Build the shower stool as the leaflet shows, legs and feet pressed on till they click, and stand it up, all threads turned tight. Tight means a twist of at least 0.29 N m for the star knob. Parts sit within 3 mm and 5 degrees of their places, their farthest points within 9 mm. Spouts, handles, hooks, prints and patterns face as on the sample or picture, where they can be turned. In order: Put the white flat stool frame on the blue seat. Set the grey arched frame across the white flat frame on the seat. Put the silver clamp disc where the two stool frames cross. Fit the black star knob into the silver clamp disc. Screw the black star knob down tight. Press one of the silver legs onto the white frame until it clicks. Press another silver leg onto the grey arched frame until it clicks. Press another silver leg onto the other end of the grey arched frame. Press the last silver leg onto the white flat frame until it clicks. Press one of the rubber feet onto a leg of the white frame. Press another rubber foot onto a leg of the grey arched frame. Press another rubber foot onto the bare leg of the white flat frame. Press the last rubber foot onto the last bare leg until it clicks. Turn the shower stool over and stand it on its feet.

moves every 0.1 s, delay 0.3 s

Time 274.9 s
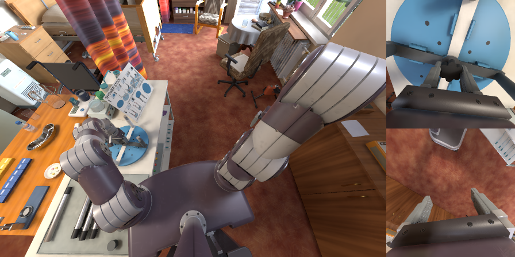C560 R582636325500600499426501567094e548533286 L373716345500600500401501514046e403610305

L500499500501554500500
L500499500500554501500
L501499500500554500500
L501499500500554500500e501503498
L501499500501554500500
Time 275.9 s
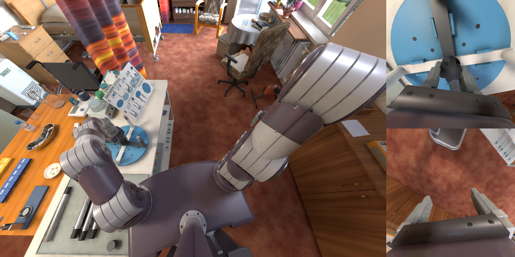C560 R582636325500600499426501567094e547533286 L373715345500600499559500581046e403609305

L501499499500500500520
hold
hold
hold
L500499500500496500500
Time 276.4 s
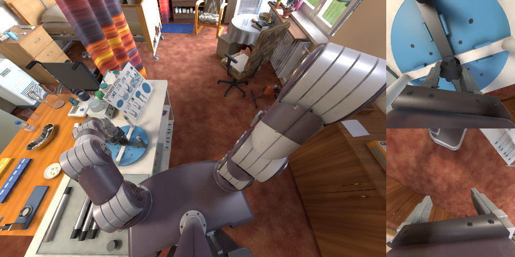C560 R582636325500600499426501567094e547533286 L373715345500600499563500578061e403609305

L500499500500478500500
L500499499501458500500
L500500498501449500500
L500499499500447500500
L500499500500447500500
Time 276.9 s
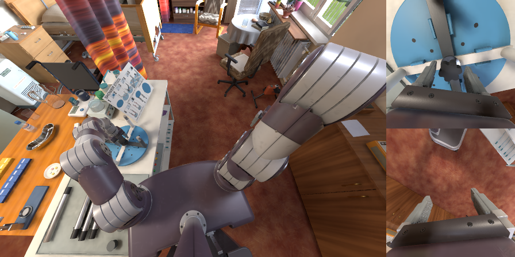C560 R582636325500600499426501567094e547533286 L373715345500600500543500590066e403609305

L501499499500447500500
L501499499500446500500
L501499499500447500500
L500500499500448499500
Re500499500 L500499499501448499500e501503498
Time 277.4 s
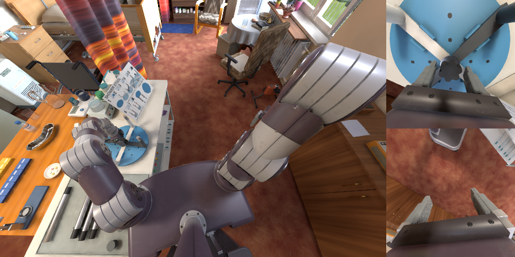C560 R582636325500600499426501567094e547533286 L373715345500600500438500579066e403609305

L500499499500447500500
L500499499500447500500
L501499499500447500500
L500499499500447500500
L500499500500447500500
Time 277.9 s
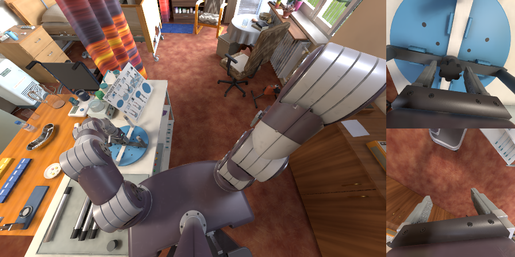C560 R582636325500600499426501567094e547533286 L373715345500600500400500501066e403610305

L500499499501446500500
L501499499501447500500
L501499499500448500500
L500499499500447500500
L500499499500447500500
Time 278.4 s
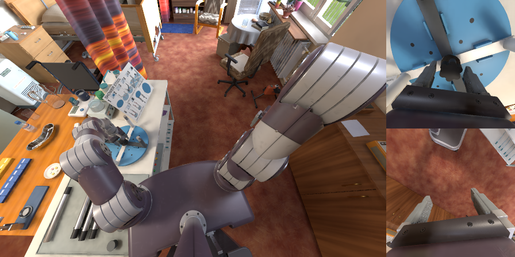C560 R582636325500600499426501567094e547533286 L373715345500600500455500411066e403609305

L500499499501446500500
L501499499501447500500
Re500499500 L500499499500447500500e501503498
L500499500500447500500
L501500499501447500500
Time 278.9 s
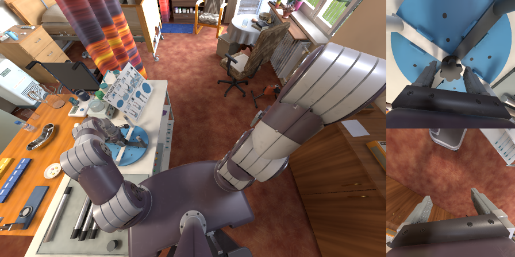C560 R582636325500600499426501567094e547533286 L373715345500600500543500410066e403609305

L500499499501451500500
L500499499500469500500
L500499499500489500500
hold
L501499499500501500460
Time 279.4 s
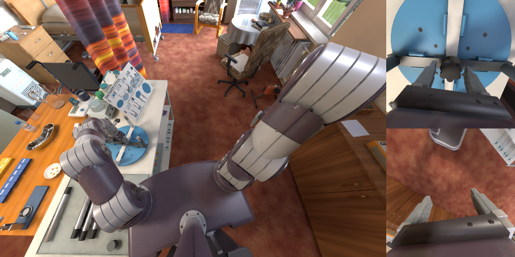C560 R582636325500600499426501567094e547533286 L373715345500600500598500481066e403609305

L501499499500501500460
L500499499500500500460
L500499499500500500490
L500499499500500500490
L500499499500500500490
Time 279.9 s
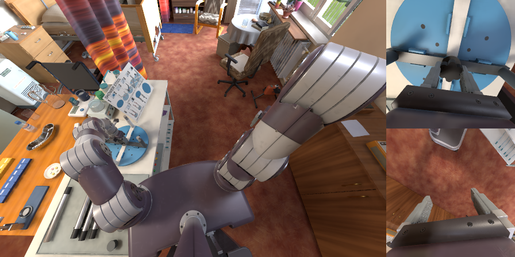C560 R582636325500600499426501567094e547533286 L373715345500600500599500485046e403609305

L500499499500504500500
L500499499500522500500
L500499499500542500500
L500499499500551500500
L500499499500553500500
L500499499500554500500
L500499499500553500500
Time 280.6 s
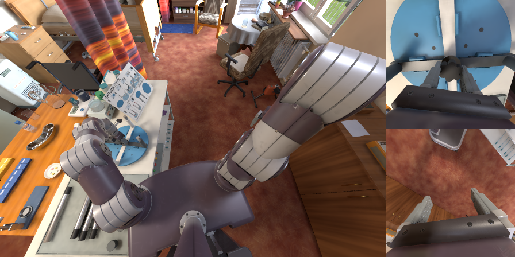C560 R582636325500600499426501567094e547533286 L373715345500600500589500454046e403609305

L500499500500553500500
Re500499500 L500499500500553500500e502503498
L500499500500553501500
L500499500500553501500
L500499500500553501500
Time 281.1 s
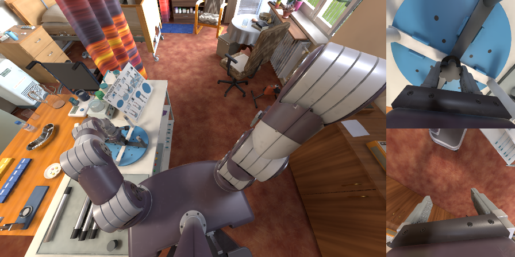C560 R582636325500600499426501567094e547533286 L373716345500600500508500400046e403609305

L500499500500553501500
L500499500500553501500
L500499500500553501500
L500499500500553501500
L500499500500553501500
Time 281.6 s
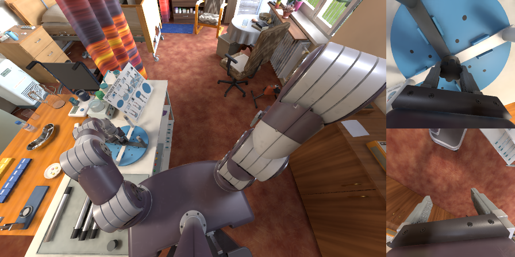C560 R582636325500600499426501567094e548533286 L373716345500600500420500440046e403610305

L500499500500554501500
L500499500500554501500
Re500499500 L500499500501553501500e502502498
L500499500501553501500
L500499500500553501500
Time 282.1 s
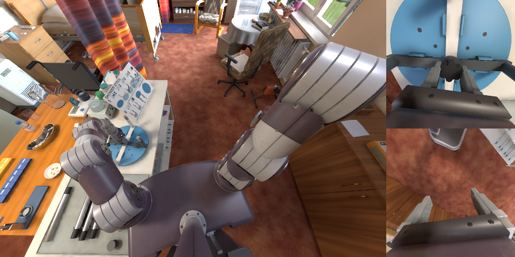C560 R582636325500600499426501567094e548533286 L373716345501600500411501545046e403610305

L500499500501553500500
L500499500501553500500
L500499500501554501500
L500499500501553500500
L500499500501549500500
